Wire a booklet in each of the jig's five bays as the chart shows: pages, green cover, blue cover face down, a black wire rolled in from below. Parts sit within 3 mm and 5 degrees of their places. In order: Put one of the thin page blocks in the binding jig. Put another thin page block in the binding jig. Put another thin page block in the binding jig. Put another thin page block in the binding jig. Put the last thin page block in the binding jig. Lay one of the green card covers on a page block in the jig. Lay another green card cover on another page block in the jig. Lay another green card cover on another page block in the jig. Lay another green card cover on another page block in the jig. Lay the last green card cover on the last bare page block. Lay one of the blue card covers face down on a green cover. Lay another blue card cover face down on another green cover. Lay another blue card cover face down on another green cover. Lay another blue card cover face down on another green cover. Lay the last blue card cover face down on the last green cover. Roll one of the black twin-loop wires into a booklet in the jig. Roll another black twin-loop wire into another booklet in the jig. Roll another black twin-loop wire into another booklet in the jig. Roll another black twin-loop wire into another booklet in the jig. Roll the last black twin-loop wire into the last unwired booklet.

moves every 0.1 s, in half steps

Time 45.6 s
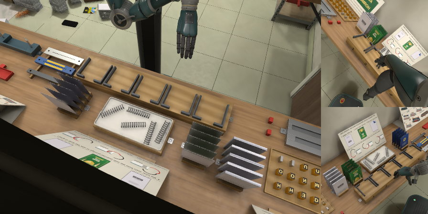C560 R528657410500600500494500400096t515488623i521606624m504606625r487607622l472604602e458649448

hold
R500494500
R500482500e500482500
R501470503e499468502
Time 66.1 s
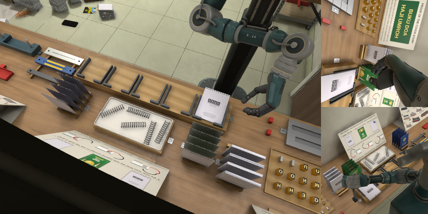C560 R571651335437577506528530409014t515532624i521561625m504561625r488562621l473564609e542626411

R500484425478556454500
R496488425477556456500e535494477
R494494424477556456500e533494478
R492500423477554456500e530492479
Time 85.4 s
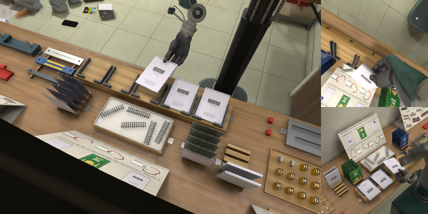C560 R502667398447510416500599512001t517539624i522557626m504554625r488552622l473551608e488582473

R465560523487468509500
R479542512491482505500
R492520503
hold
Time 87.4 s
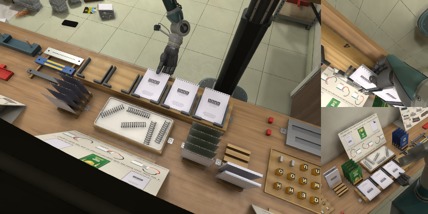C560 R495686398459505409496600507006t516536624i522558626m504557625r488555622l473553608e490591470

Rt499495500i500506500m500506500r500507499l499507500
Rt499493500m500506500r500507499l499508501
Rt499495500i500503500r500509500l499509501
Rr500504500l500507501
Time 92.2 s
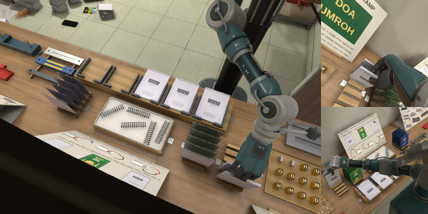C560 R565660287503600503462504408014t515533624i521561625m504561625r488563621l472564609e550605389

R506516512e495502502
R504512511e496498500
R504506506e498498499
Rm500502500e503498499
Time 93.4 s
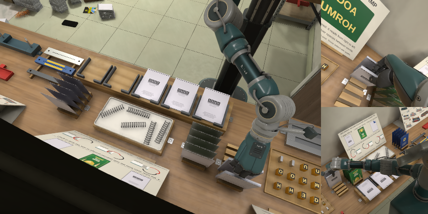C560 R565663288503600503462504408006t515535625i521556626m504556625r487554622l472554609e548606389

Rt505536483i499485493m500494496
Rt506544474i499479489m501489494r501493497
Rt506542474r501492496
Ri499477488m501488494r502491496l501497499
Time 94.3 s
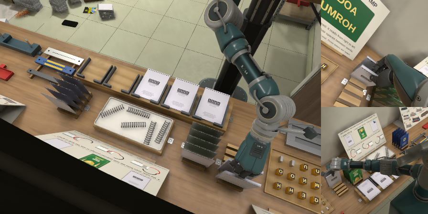C560 R565663288502600503462503408002t515539624i521555625m503556625r488555622l472554609e548606389

R503474504
R503448508
R506424516
R512414539
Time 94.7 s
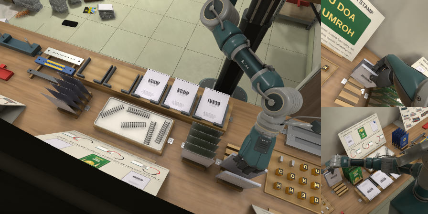C560 R566653290502600503462503408001t517540624i521557625m503555624r488553621l473552609e544605390

R518418564i498475488r500496498e450500521
R517436590503494499500
R511452607505484498500
R497472612512464497500t504540476i498473487
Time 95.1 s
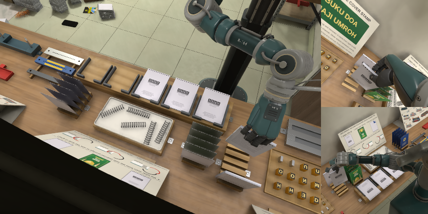C560 R568639307502600503467504406001t517540624i521558626m503555624r487552621l473552609e531607398

R486484608517446497500
R472494600523438498500
R466500590527432500500
R460504583528430502500
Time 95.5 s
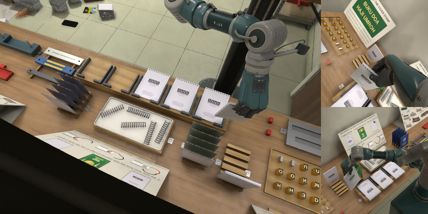C560 R563637329498598518509518402001t517540624i521558626m503555624r487552620l473552609e516607410

R455506580528432507500t502539477i498472486e448470535
R450510580529432509500
R445512578528432511500
R441514576526432515500
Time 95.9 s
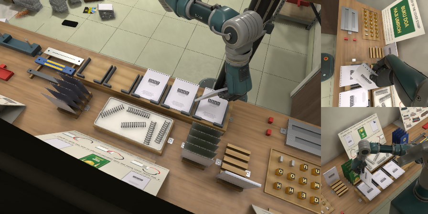C560 R551638347479593531552538424001t517540624i521558626m503555624r487552620l473552609e506601417

R437514576524434520500
R434516577522434524500
R432518576521434526500
R430520577517436528500
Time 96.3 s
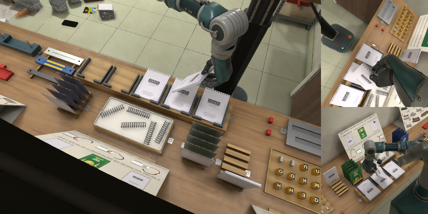C560 R535642363449581527573558463001t517540624i521558626m503555624r487552620l473552609e499596425

R425522577514436531500
R423524578509436531500
R420528579507436532500
R418530578501438534500t501539477i498472485r501497499
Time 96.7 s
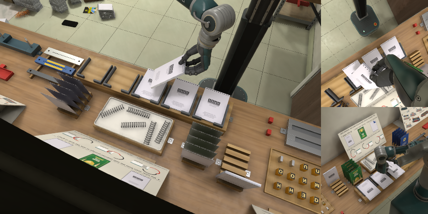C560 R517647379424565501565576502001t517540624i521558626m503555624r487552620l473552609e492591440

R415532577497438534500
R412536578493438534500
R410538577491438533500
R409540574484438532500
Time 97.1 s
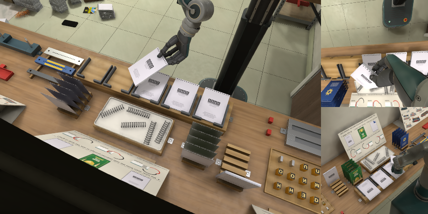C560 R496654394418542461536590523001t517540624i521557626m503555624r488553621l473552609e487582466

R409544570481438531500
R421542560481444526500
R432540549482452520500
R438542541481458516500
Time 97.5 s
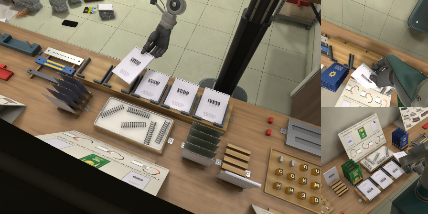C560 R479662406436519426508598519001t517540624i521557626m503555624r488553621l473552609e488569484

R444548538482462514500
R450552531483466512500
R457550526485470508500
R470542517490478506500t500539477
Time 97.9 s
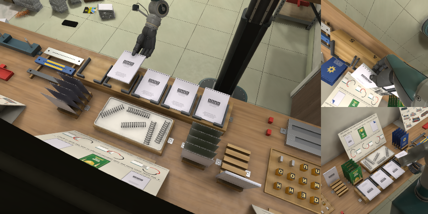C560 R467672413456505410496600507001t517540624i521557626m503555624r488553621l473552609e489572485

R482532509494486504500
R495514502
R500502500
hold
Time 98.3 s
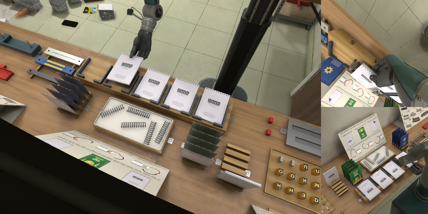C560 R465677414462502408494600504001t516540624i521557626m503555624r488553621l473552609e489575484

hold
hold
R503504499499502502500
R502512501500502504500
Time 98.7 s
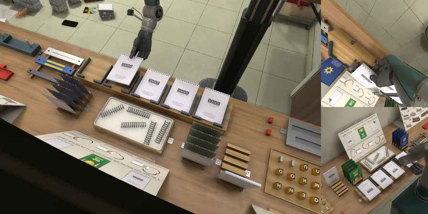C560 R465678414461501408493600504001t516540624i521557626m503555624r488553621l473552609e489576484

R502522501501502507500
R500528500499504506500
R501528498e501530479
R502524496501502498500
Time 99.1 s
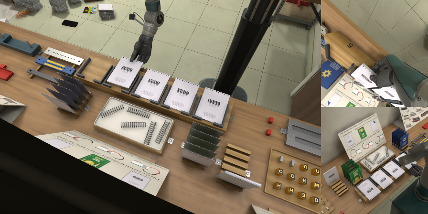C560 R464684414459500409490599505001t516540624i521557626m503555624r488553621l473552609e489581481

R498516490503500495500
R497508488503500490500
R499500488502500492500
R499500493503500495500t499531484i498479490m501492496r500496499
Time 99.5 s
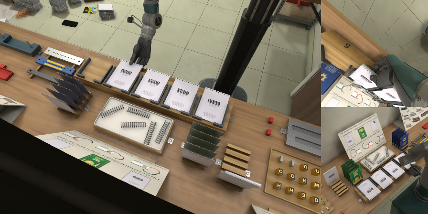C560 R464686411460504409496600507001t516539624i521556625m503555625r488554622l473552609e489582479

R500500496t499511496i499493497m500497499r500498499
Rt501500500i499501500m500501500r500500499
Rt500499500i499502500r501501500l500501500
Ri500502500m500502499r501502500l500502500
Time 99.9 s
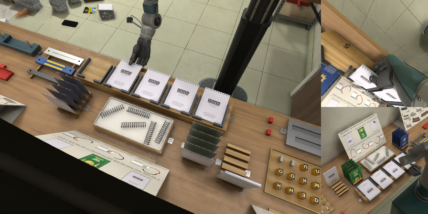C560 R463686411460505409496600507006t516537625i521558626m503556625r487555621l473553609e489582479

Rt500499500i500503500m500502500r500502500l500503500
Rt500495499i499506500m500506500r500507500l499508500
Rt499493500m500506501r500507500l499512500
Ri500503500r500506500l500509500
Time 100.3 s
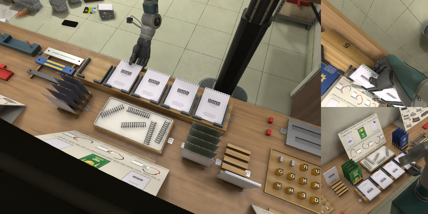C560 R463686411460505409497600507017t515531624i521564626m503562625r488562622l472563609e489582479

Rt499497500l500506500
Rm501500500l500502500
hold
hold
R505498507
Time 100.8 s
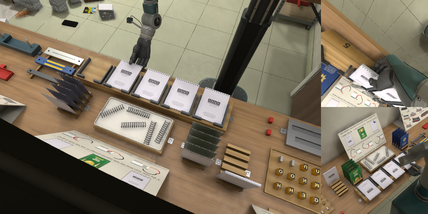C560 R463686411460505409497600507019t515530624i521564626m504563625r488564622l473566609e489582479

R508498515
R515498529
R519496538498502499500
R528484538497506496500
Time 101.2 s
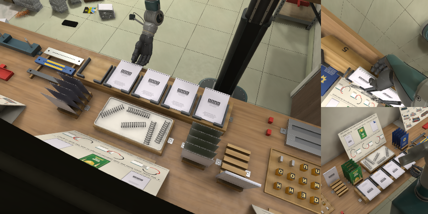C560 R466685417459505409497600507019t515530624i521564626m504563625r488564622l473566609e489581481

R539466525495510491500t500502501i500498500m500498500r500498500l500498500
R556446494492524480500t501504499i500497499
R572430457486538469500t502516495i499491497m500496498
R584430427481548462500t500501500i500499500m500499500
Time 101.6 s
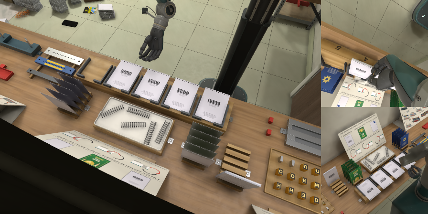C560 R478673414441507419516599497005t516539622i521558624m504560624r488562622l473564609e489574485

R591438413480554457500m500501500
R592448404481554456500
R590454399481552456500
R589458396480552457500e499560424
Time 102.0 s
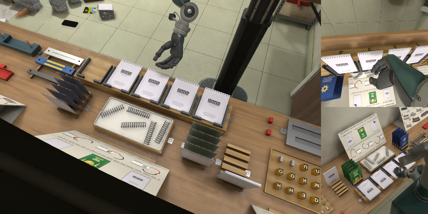C560 R497663393418521446541587471014t515533624i521561625m504562625r488562621l473564609e488581477

R588460396480552457500
R585462392480552457500
R583466391480552457500
R581468390480552457500
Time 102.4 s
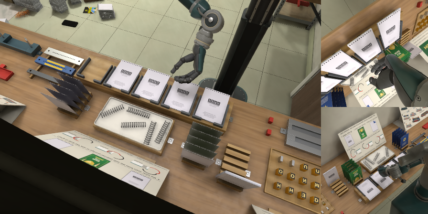C560 R515656371413543475549565442014t515533624i521561625m504562625r488562621l473564609e491596455

R579468391480552457500e542552389
R575470390480550459500e550544391
R572474386480550459500e559540395
R570476385480550457500
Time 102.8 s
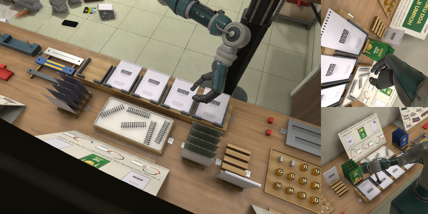C560 R531651347426568499538540417014t515533624i521561625m504562625r488562621l473564609e503606431

R569478384480550457500
R566482385480550459500
R562484384480550459500
R556486383478552458500
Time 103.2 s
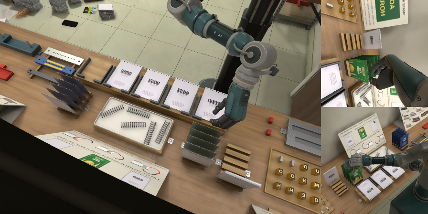C560 R546648322455588512512519403014t515533624i521561625m504562625r488562621l473564609e520612411

R554492382478552458500
R551498380478550458500
R544502379479550461500e586472431
R534510388481544466500e580460434
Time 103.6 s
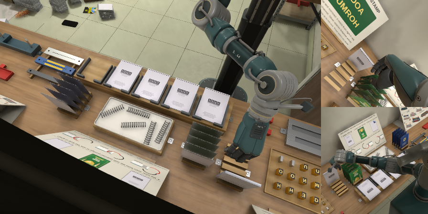C560 R558649295489599510477507403014t515533624i521561625m504562625r488562622l473564609e540609395

R525518397483536472500e570444436
R513522422487524481500e555440446
R503516448491512491500e542448458
R497508474495506497500e526466477
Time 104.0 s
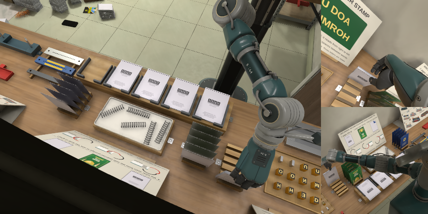C560 R562653280504600504463505407014t515533624i521561625m504562625r488562622l473564609e552597384

hold
hold
R498500504
hold
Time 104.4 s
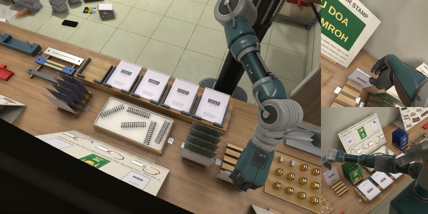C560 R561653279503600503462504407014t515533624i521561625m504562625r488562622l473564609e553596383

hold
R501504503
R503512504499500502500
R505524504e512492494
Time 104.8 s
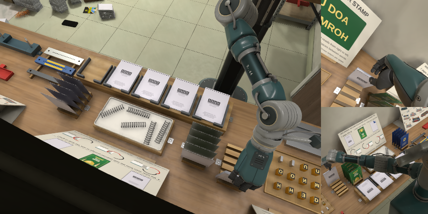C560 R561655279503600503462504407014t515533624i521561625m504562625r488562622l473564609e554596383

R505534504499502502500e514490493
R504532506e512494497
R507526512
R507516514
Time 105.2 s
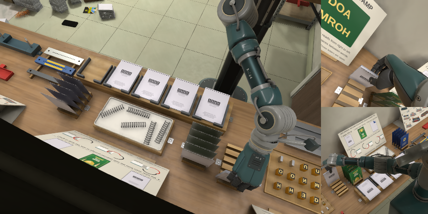C560 R562662280502600503461504408014t515533624i521561625m504562625r488562622l473564609e555596383

R505512513
R503506508
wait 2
Rt500501500i500499500m500499500r500499500l500499500
Rt500505500i500495500m500496500r500495500l500496500
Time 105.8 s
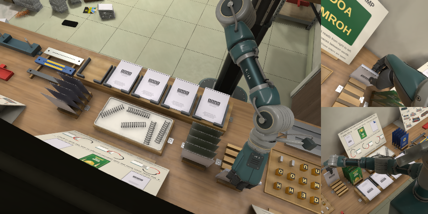C560 R562664281502600503461504408014t515533624i521561625m504562625r488562622l473564609e554598383

hold
Rt500504500i500495500m500496500r500495500l500496500
Ri500496500m500496500r500495500l500496500
Rt500499500i499500500m500496500r500495500l500496500
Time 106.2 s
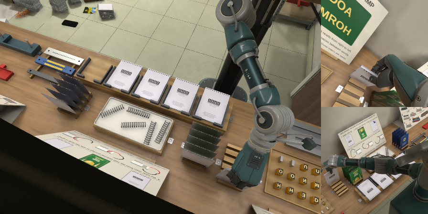C560 R562663281502600503461504408006t515536625i521557626m504558625r488557622l473560609e554598383

Rm500495500r500500499l500496500
Rm500495500l500496500
Rt501508498i500496499m500500499r500499500l500495500
Rt503526490i500486495m500496497r500498500
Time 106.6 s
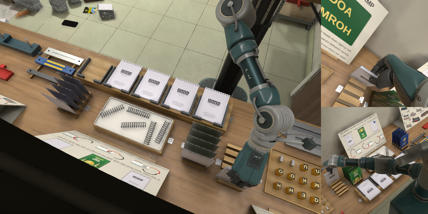C560 R562663281502600503462503408006t515534625i520556626m504554626r488555621l473554609e554598383

Rt505540479i499479490m500491494r501496499
Rt506543474i498477488m501487493r501494497l501498499
Rt506542475i498477488
hold
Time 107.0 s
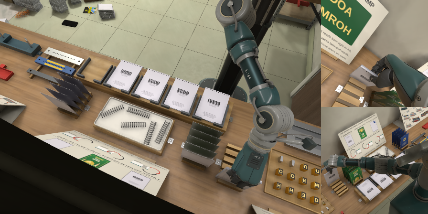C560 R562663281502600503462504408002t516538624i522554625m505554625r488554621l473552609e554598383

hold
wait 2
R503498504
R502498505
hold
